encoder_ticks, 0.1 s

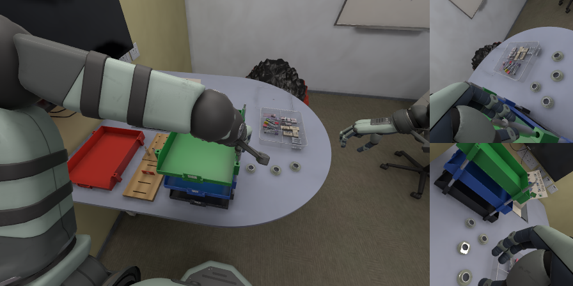R joints 138 34 -6 69 -35 -61 -64, 548 -352 306, 0 -1 -100, 39 92 -1, 31, tips 13 17 104, 20 61 105, 5 61 105, -9 34 55. L joints 145 14 66 119 55 -4 -1, 441 -2 337, 2 0 -100, -95 30 -2, 5, tips 12 -28 104, 20 -46 105, 4 -47 105, -8 -37 47. Torso joints 726. Base. Camera 132 13 707, 65 12 -75, 19 -98 0
3621,2439,1977,2831,1650,1354,1316,31,13,17,104,20,61,105,5,61,105,-9,34,55,3699,2207,2799,3400,2669,2006,2041,5,12,-28,104,20,-46,105,4,-47,105,-8,-37,47,726,0,0,2048

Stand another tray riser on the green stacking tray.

3621,2439,1978,2831,1650,1354,1316,31,13,18,104,20,61,105,5,61,105,-9,34,55,3692,2204,2794,3405,2666,2017,2045,0,13,-41,100,18,-39,103,4,-41,102,-8,-37,47,726,0,0,2048
